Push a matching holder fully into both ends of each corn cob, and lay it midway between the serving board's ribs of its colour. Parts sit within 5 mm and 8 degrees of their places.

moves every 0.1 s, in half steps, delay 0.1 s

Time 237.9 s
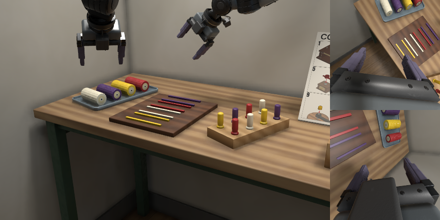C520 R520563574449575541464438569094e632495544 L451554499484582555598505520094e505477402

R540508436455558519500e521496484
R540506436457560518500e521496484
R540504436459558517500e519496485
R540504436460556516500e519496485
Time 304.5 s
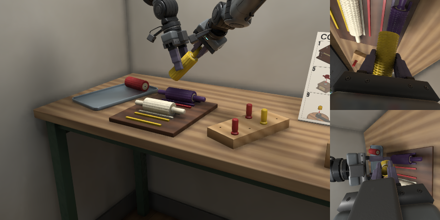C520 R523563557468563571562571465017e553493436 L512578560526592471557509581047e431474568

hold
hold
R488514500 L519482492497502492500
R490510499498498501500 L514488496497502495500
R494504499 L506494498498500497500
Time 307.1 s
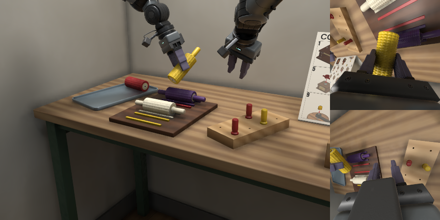C520 R555576517504587549578527444032e561484411 L512580561542588477455542579046e423477554

R556552421478506474500 L501504504459410507500
R550554430481504474500 L498504504457410504500
R534544449488504482500 L497504502454410503500
R517530475493502490500 L498504504450412504500
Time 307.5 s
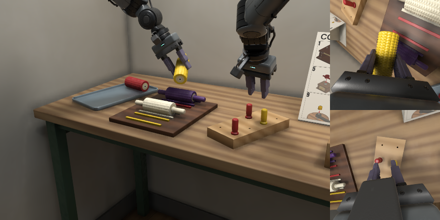C520 R566587500523591535579503439032e561484411 L511581561552583482418555515046e421480542

R508516490 L501504504448414501500
L498504504448416501500
L496504501447420499500
L499504503451428498500
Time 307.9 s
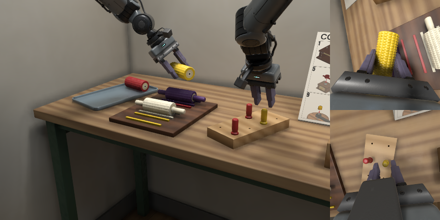C520 R568590498526591533579500439032e561485412 L511582562563577488437541434046e423483530

L499502503466450499500
L498500501480474499500
L499500503490490499500
R499500503
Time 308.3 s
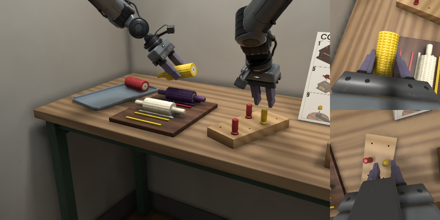C520 R568590498526591533579500439032e561485412 L510583562566574491457527414046e425485525

L502498499500500500500
hold
L500500500
R501508502
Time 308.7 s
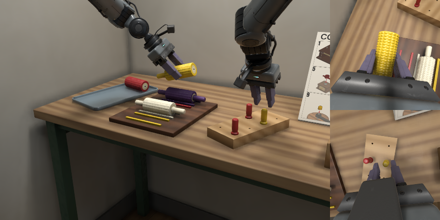C520 R568590498526591533579500439032e561485412 L511583562566574491457527414046e425485525

R502518503
R503534505500502500500
R506546506
R506544506
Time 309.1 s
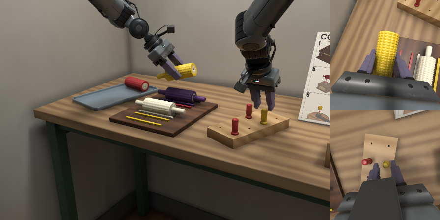C520 R568596499526591533579500438032e560487416 L511583562566574491457527414046e425485525

R503536505498500501469
R502524503
R501512502
R500504500
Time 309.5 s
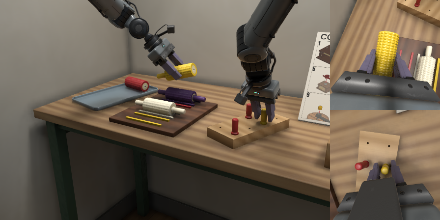C520 R569603500526591532579500438032e560489421 L511583562566574491457527414046e425485525

hold
hold
hold
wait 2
R500488500
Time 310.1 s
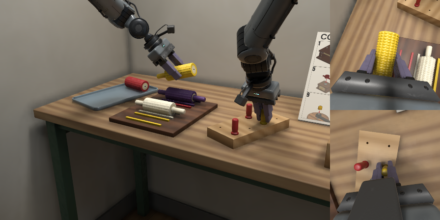C520 R569603500525591532579500438016e560489421 L511583562566574491457527414046e425485525

R500470500
R499444498
R500422500e509478456
R498424504501500502500e513480461
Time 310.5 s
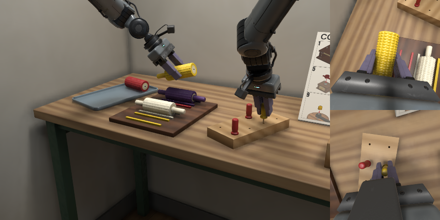C520 R569594500525591532579500438016e561486414 L511583562566574490457527414046e425485525

R495440510506500506500
R485466524510500515500
R476486537514500522500
R469492544519500528500
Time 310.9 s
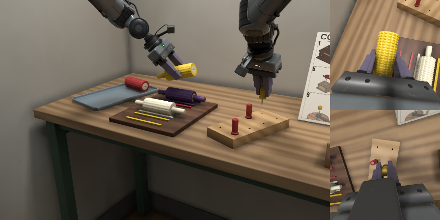C520 R567583504518591537578510438016e563484409 L511583562566574490457527414046e425485525

R467492545521500532500
R468492547519498533500
R468492550519498533500
R465492549521498532500
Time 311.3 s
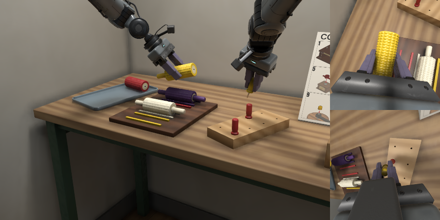C520 R559581514497587550573536442016e564485411 L511583562566574491457527414046e425485525

R467492548521500532500
R468490547519500533500
R468488547519498533500
R468488547520498530500
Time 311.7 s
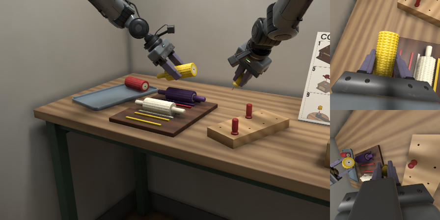C520 R552579525476575562561561450016e566488417 L511583562566574491457527414046e425485525

R468490547520500530500
R468488547521500532500
R470488546521498532500
R473488546520498530500
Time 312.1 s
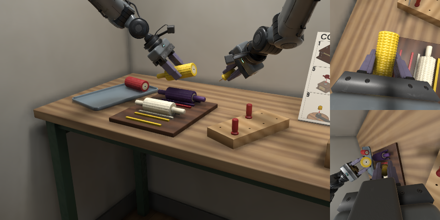C520 R544576536458554573541583463016e568492426 L511583562566574491457527414046e425485525

R470488546518500531500
R467488545517500530500
R466490543517498527500
R469496537512498518500
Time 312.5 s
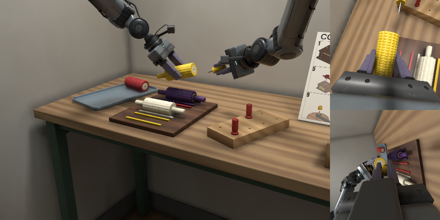C520 R538574545449535579523594474016e569496440 L511583562566575491457527414046e425485525

R473502527507500510500
R478504514
R487504506
R497502502
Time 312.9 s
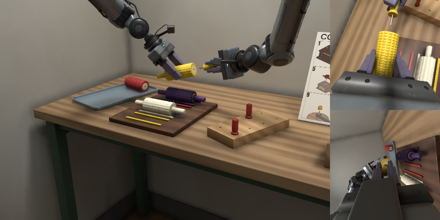C520 R532574550447527580517596478016e568497446 L511583562566574491457527414046e425485525

hold
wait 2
R498500501
R496502505
R489504509
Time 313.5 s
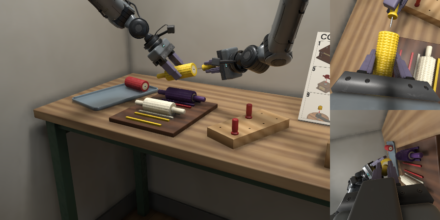C520 R532574551447528580517596478016e568497447 L511583562566574491457527414046e425485525

R484506513
R480506513 L500498500
R477506513 L503498498
R477506513 L507496493499500498500
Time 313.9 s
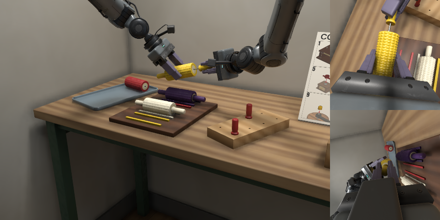C520 R528576554447528580517596478016e566497451 L511583562566575491457527414046e425485525

R477506513 L512494492498502494500
R471506514 L517492486
R470508512 L520490487496502493500
R470506512 L524488482495504492500
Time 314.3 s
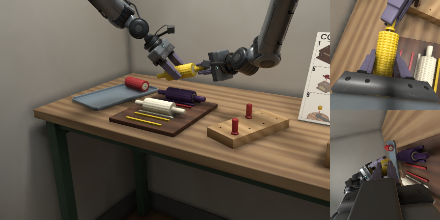C520 R525577555447527580517596478016e565497453 L510583563566575491457528414046e425485525

R470504512 L528486481495504489500
R472504511
hold
hold
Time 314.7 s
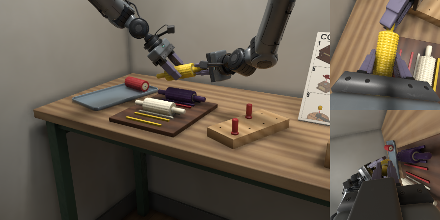C520 R524577556447527580517596478016e565497454 L511583562566575490457527414047e425485525

R483502506 L521490489497502492500
R488502503 L515492490498500494500
R494500502 L507496496498500497500
R500500500500500500515 L500498500499500498500
R501500502 L498500504500500500500
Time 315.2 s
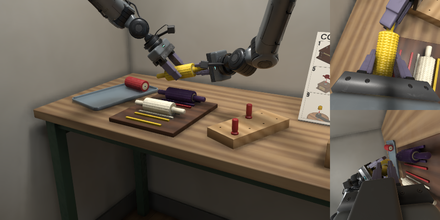C520 R524577556447528580517596478016e565497454 L511583562566575491457527414046e425485525

R502500499
hold
hold
hold
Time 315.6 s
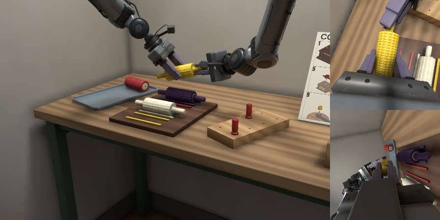C520 R525577556447528580517596478031e565497454 L510583562566575491457527414046e425485525

L500498500
hold
hold
R513496494
R525492486
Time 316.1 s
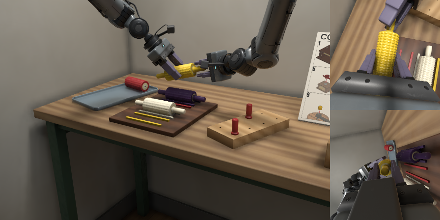C520 R527576555447527580517596478031e565497453 L510583562566575491457527414046e425485525

R540488474
R547488469499500498500 L498500497
R538494470495500492500 L490502485499502503500
R524502475492500484500 L475504469498502508500
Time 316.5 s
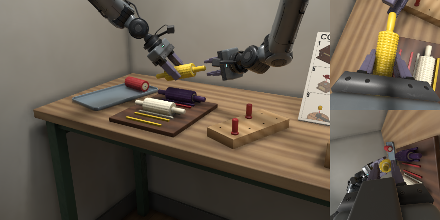C520 R535574549448531580520595476031e568496443 L510583561565575490456526414046e425485524

R516510470487500477500 L454508444496504517500e469480477
R520514465483500470500 L440512422494506520500e463474472
R524516463482500469500 L434512414494506520500e464472466
R524514463482502469500 L433512412495506522500e467470464
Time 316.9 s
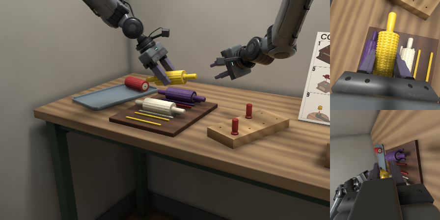C520 R540578541458552574542584464031e566494432 L496586543551584484449515415046e417479518

R522514464482502469500 L433514412494508523500
R521514463479500468500 L434518414494508523500
R524514463479500468500e494488466 L443524427496506519500
R524512463482500469500 L455526441495504515500
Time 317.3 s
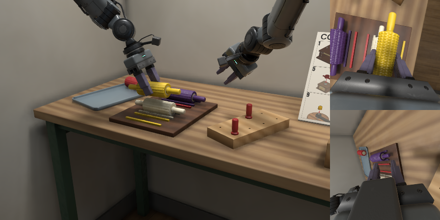C520 R544580533471569566558568454031e564491423 L483590527537590479444504417046e412474511

R524512463482500469500 L473518465497502509500
R524512463482500469500 L490510488
R525512462482502469500
R525510462481502467500
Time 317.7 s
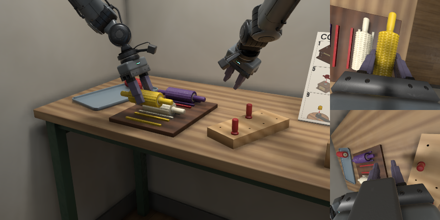C520 R550583525490583555571545446031e561488418 L480593522534591477443501418046e413474509

R523510461481500467500
R524510463482500469500
R525512462482500469500
R525516462482500469500
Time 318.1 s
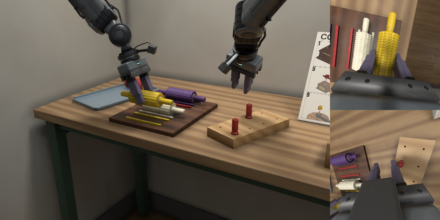C520 R556586515513590542580515442031e559488418 L480593522534591477443501418046e413474509

R523520469484502472500 L498500501
R516522477489502479500
R510516489492500488500
R504510495
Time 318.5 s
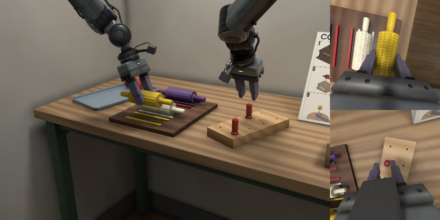C520 R559589511525590535581500441031e556489421 L480593522534591477443501418046e413474509

hold
hold
hold
L500506500
L500518500
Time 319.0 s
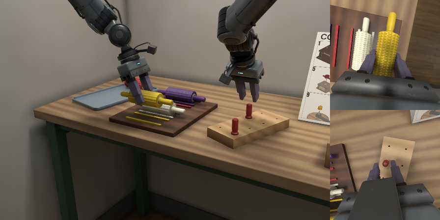C520 R559590511525590535581500441031e556489421 L480593522534591477443501418046e413474510

L502532499499500503500
L503544501
L503544501
L499536503500500500510
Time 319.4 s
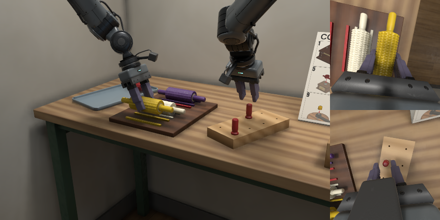C520 R559590511525590535581500441031e556489421 L480601522532592477443500418046e419479511

L500522500500500500508
L500510500
hold
hold
